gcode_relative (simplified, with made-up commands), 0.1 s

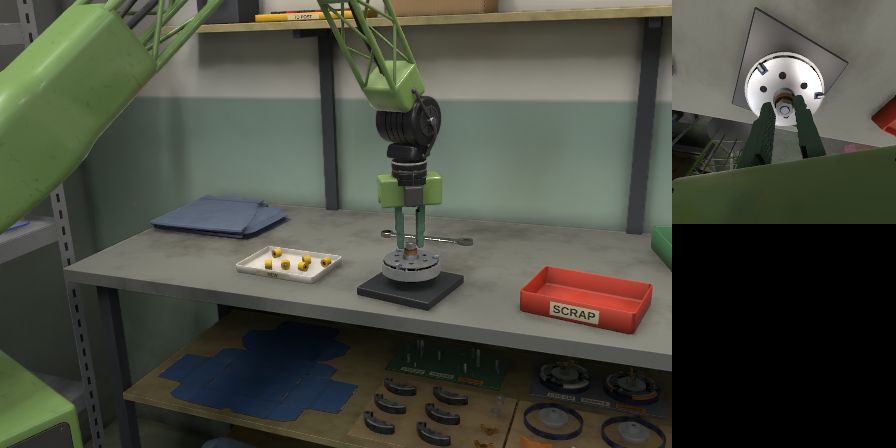R 898 1 86, 0 0 -100, 75 -66 0, 25. Base. Camera -60 -734 511, 69 66 -30, 68 -73 -4

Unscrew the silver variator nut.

G4 P0
